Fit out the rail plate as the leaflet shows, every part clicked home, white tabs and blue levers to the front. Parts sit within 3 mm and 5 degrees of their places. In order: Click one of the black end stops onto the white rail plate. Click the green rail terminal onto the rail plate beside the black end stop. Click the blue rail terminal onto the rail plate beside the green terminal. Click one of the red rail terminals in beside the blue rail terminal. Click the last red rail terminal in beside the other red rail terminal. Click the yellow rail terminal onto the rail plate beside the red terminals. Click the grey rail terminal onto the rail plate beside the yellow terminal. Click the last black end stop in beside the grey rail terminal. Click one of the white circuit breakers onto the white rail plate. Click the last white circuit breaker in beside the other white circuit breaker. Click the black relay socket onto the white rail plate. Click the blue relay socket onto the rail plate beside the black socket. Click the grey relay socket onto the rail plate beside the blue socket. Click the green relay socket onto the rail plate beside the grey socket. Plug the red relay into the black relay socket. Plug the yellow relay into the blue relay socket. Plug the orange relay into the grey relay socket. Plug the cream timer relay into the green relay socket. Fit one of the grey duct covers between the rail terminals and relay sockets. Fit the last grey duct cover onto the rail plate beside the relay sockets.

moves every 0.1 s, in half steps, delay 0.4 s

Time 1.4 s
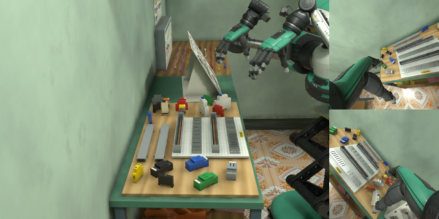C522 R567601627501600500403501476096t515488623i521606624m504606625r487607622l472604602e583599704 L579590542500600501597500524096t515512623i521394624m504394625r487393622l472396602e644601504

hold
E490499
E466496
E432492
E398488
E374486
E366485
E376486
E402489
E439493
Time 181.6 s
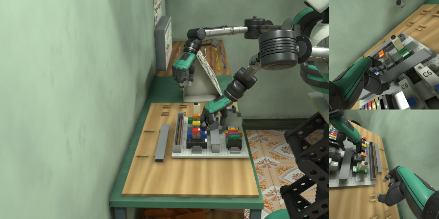C522 R519628630500600500439500420023t515520624i515574625m506543574r490540566l479539559e602584697 L542652578500600501600501491026t515474624i523433625m506433625r490457556l478458551e574561501

L500506500
L500510500
L500510500
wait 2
L500508498
hold
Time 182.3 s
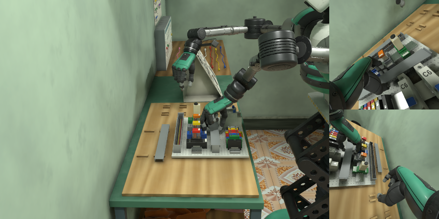C522 R519628630500600500439500420023t515520624i515574625m506543574r490540566l479539559e602584697 L542653578499600501600501491026t515474624i523434625m506433625r490457556l478458551e573562501

hold
Rt500497501i500505501m500500505
Rt500487502i501515502m499505523
Rt500476501i504521501m498527544
Rt500475499i506523499m499552545
Rt500480497i505516497m500552527
Ri505511498m502538508
Rm502519500
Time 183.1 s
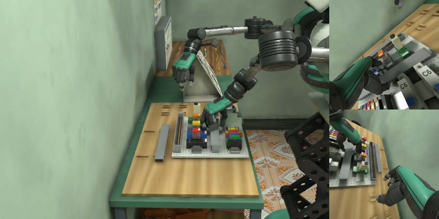C522 R519628630500600500439500420037t515512625i516584627m505544589r490540566l479539559e602584697 L542653578499600501600501490026t515474624i523434625m506434625r490457556l478458551e573562501

hold
hold
hold
hold
R498500498t500502501i500498501m500499500 Lt501480494i499510497m500509497
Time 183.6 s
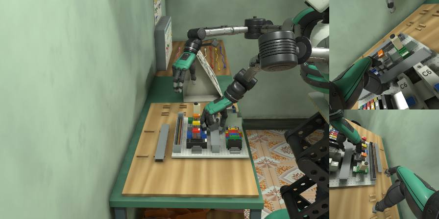C522 R519628630500600500439500420096t515488623i523606624m506605626r490540566l479539559e602584697 L542653578499600501600501490026t515474624i523434625m506434625r490457556l478458551e573562501

R494500489500504500500t500511501i500490501m500494499 L502504498500500500500t500490498i499505499m500504499
R489500476500512500500t500516501i500484501m500488499 L502500500t500501500i500499500m499500500
R479500451500522500500t500514501m500488500 Lm500499500
R471498428500534500500t500512500i500490500m500487501 L504498497t500502500i500499500m500499500
R462498403500546500500t500513500i500489500m500487500 L503486495t500502500i500498500m500498500
R454500384500554502500t500512500i500488500m500488500e433482421 L502466491t500503500i500497500m500497500
R451504375500558502500t500509500i500490500m500488500e426480398 L502432477500502500500t500503500i500495500m500496500r500501502l500501501e532458464
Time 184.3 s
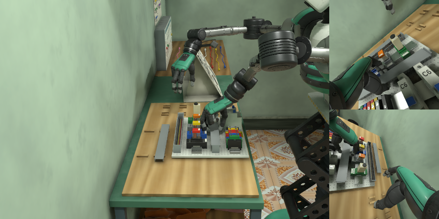C522 R517628627500600500435500424080t515501624i523593626m506598625r490540566l479539559e601584696 L542653578499600501600501490028t514476624i523432625m506433625r490457556l478458551e574562501

R448510373500560502500t500502500i500495500m500495500 L502404457500506500500i500496500r500502506l501502505e552450442
R448534373500560502500t500502500i500497500m500495500 L504394432500510500500i500498500r500502505l500502504e578458413
R451562377500558502500m500499500 L504404412500512498500r501502504l501502504e595500385
R458586392500552502500t501508499i500495499m500495499r500500498l500500499 L505432391500514498500r500501505l501501504e609548374
R465594411500542502500t500501500i500499500m500499500r500500501l500500501 L501462374500516498500l501500504e623578382
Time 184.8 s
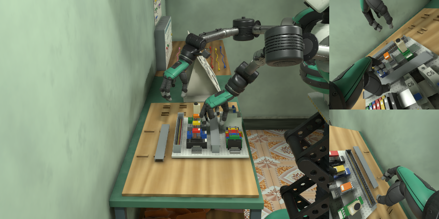C522 R506629600501600500409501459046t515517625i523577625m506579625r490540566l479539559e586581679 L542643575499600501599501490036t514479624i523428626m506428625r490458557l478459551e576558497

R476578437500530502500i500501500m500499500r500500501 L500484366500518498500
R487552462500520502500r500500501l500500501 L502494367498518498500r500500502
R493524485 L504500367498518498500l500500501
L502500367498516500500
R498502502 L501500372498516500500
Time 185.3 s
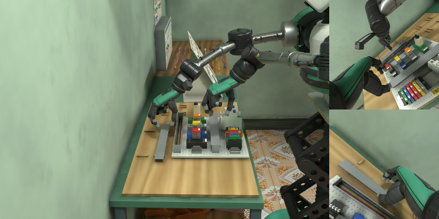C522 R495647573501600499400501501039t515520624i523573625m506575625r490540566l479539559e575586641 L542625549499600501598501478038t514479624i523426626m506427626r490460565l479461559e602562469

L501500382498516498500
L500500400498514498500
L500500421500512500500
L500500447500508500500
L500500467
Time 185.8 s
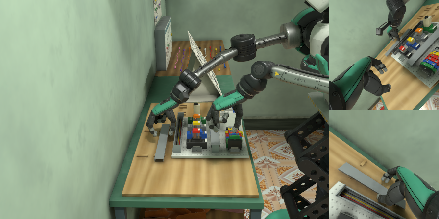C522 R494651570500600500400500508042t515518625i523575625m506575625r490540566l478539560e577589631 L543625515499600501593501464038t514480624i523426626m506427626r490460566l479461560e633583457

L499500486
hold
hold
hold
R500510500
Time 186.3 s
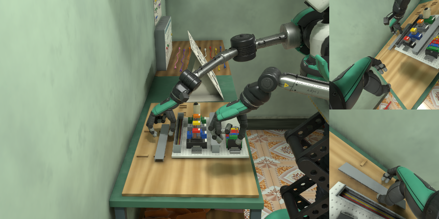C522 R494652570500600500400500508042t515518625i523575625m506575625r490540566l478539560e577590631 L543625499499600501591501458038t514480624i523426626m506427626r490460566l479461560e642587457

R498522500502502502500
R498530500e506524491
R500526500t500504500i500498500m500498500e505524493
R500518502t500506500i500495500m500495500e504516497
R500506502
Rt500505500i500495500m500495500
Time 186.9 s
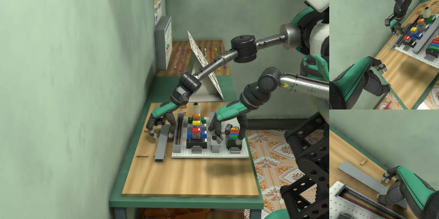C522 R494654570500600501400500508042t515518625i523575625m506575625r490540566l478539560e577591630 L543625498500600500591501458038t514480624i523426626m506427626r490460566l479461560e642587457

Rt500505500i500495500m500495500
R500500500i500495500m500495500
Rt500501500i500499500m500499500
Rt501509498i500497499m500497499r500500499l501500499
Rt501518495i499494498m500494497r500500497l501500497
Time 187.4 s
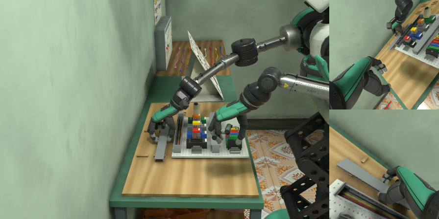C522 R494658570500600501400499508030t515525625i523570625m506570625r490540566l478539560e578594629 L543625498499600500591501458038t514480624i523426626m506427626r490460566l479461560e642588457

Rt502523493i499490497m499491496
Rt502521493m499490496r500500497l501500497
R500496500t502521493i499489497m499489496r500500497l501500497
R500482500r500500497
R502464502r500500497l500500498
R509444506r500500497l500500498
R519436513
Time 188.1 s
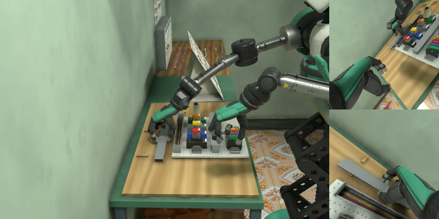C522 R494658570500600501400500508026t515527624i524568625m506568625r490540563l479539557e578594629 L543625498500600500591501458038t514480624i523426626m506427626r490460566l479461560e642588457

R533450524t502521494r500501497l500501498
R547474534
R554492541
R554498539e505496570
R542508531r499501499l500501499e505498550
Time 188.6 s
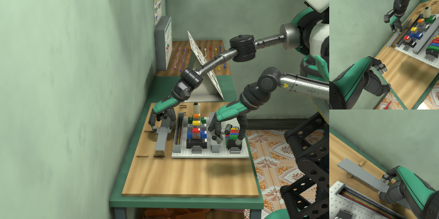C522 R495648571499600501400499508026t515527624i524568625m506568625r490540559l479539553e576590634 L543625498500600500591501458038t514480624i523426626m506427626r490460566l479461560e642588457

R526516520
R514514510
R507508503r500502499l500501500
hold
hold
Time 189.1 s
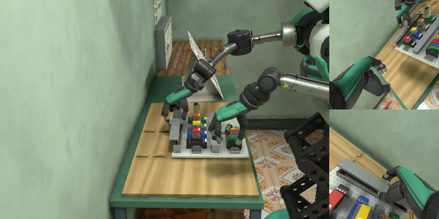C522 R508645580499600500400499509026t515527624i524568625m506568625r490541557l479540552e577589652 L543625499500600500591501458038t514480624i523426626m506427626r490460566l479461560e642588457

hold
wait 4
R502504502
R502508502498500502500
R500512502
R500512502
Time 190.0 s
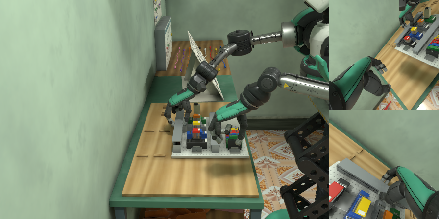C522 R509647581500600501400500508026t515527624i524568625m506568625r490543556l478542551e577590653 L543625498500600500591501458038t514480624i523426626m506427626r490460566l479461560e642588457

R500510500
R500508500
hold
R500504500
hold
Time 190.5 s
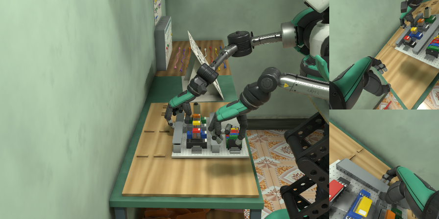C522 R509650581499600500400499508026t515527624i524568625m506568625r490543556l478542551e577591654 L543625499500600500591501458038t514480624i523426626m506427626r490460566l479461560e642588457

hold
hold
R502502500
R502506500
R500510502
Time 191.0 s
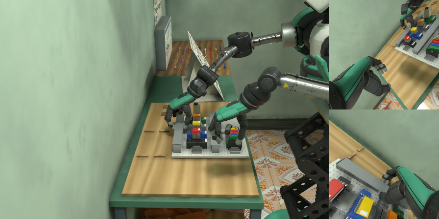C522 R509651581499600500400499508026t515527624i524568625m506568625r490543556l478542551e577592654 L543625498500600500591501458038t514480624i523426626m506427626r490460566l479461560e642588457

R500510502
hold
R500508500 L500500500
hold
hold
R502504500t501511498i499494499m500495499
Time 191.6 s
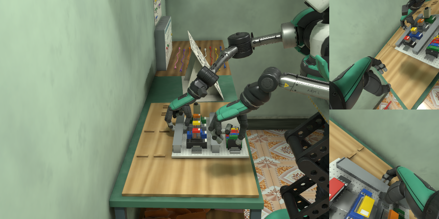C522 R509652581498600500400498508026t515527624i524568625m506568625r490543556l478542551e578592654 L543625498499600500591501458038t514480624i523426626m506427626r490460566l479461560e642588457

R502500500t501500500i500499500m500499500
R502500500500500500500t500499500i500501500m500501500
R502498500t500498500i500501500m500501500
R502486500t500498500i500502500m500502500
R502464502t500501500i500499500m500500499
R508430509t500494500i500505500m500505500r500499501l500499501e497464517
R513404518500498500500t500489500i500511500m500511500r500499502l500500503e499450531
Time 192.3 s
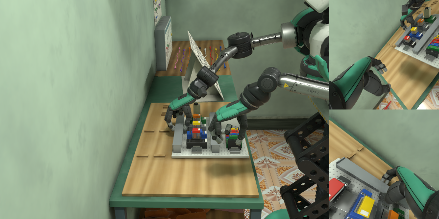C522 R509652581498600500400498508029t515525625i524569625m506569625r490543556l478542551e578592654 L543625498500600500591501458038t514480624i523426626m506427626r490460566l479461560e642588457

R523394536500494500500t500485500i500515500m500514501r500498506l500499504
R534402555500492500500i500510500m500509500r500499504
R547430579502490500500r500499507l501498505
R558460595502488498500m500501500e548482605
R567484612502486498500e569490620
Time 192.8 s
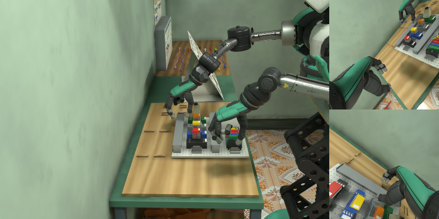C522 R511637584498600500400498507045t515518625i524577625m506578625r490542557l478541553e577586657 L543625498500600500591501458038t514480624i523426626m506427626r490460566l479461560e642588457

R573494619500484498500r500500502l500500502e587496622
R575500622500482498500e605500617
R576502624501482496500e619500606
R576500624501484496500e633498594
R575500622502484498500e647494581
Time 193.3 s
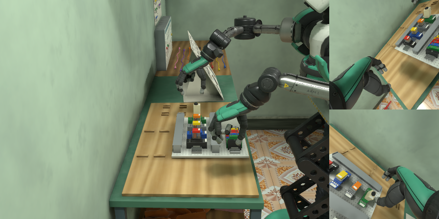C522 R525624606498600500400498497060t515509625i524584625m506584625r490541565l479539559e588580681 L543625498500600500591501458038t514480624i523426626m506427626r490460566l479461560e642588457

R572502615502484498500l501500500
R566502606502486498500
R555502588500488498500
R541500570500490498500
R527500548
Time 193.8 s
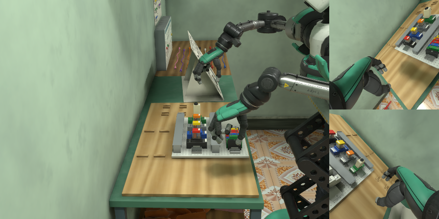C522 R544624638498600500402498482060t515509625i524584625m506584625r490541566l478539560e619579707 L543625498500600500591501458038t514480624i523426626m506427626r490460566l479461560e642588457

R518500529500496498500
R508500513
hold
hold
R500500500
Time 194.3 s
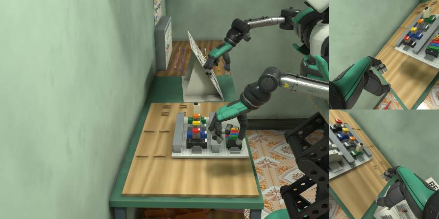C522 R556624656499600500403499474060t515509625i524584625m506584625r490541566l479539560e647578713 L543625498499600500591501458038t514480624i523426626m506427626r490460566l479461560e642588457

hold
hold
hold
hold
hold
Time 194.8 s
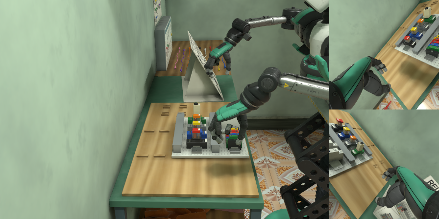C522 R556624657500600500404500473060t515509625i524584625m506584625r490541566l479539560e649577713 L543625498500600500591501458038t514480624i523426626m506427626r490460566l479461560e642588457

hold
hold
hold
hold
hold
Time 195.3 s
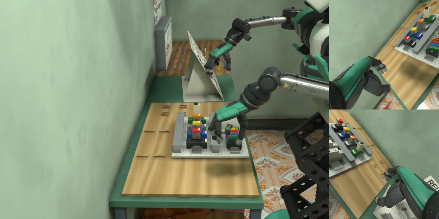C522 R556624657500600500404500473060t515509625i524584625m506584625r490541566l479539560e649577713 L543625498500600500591501458038t514480624i523426626m506427626r490460566l479461560e642588457

done
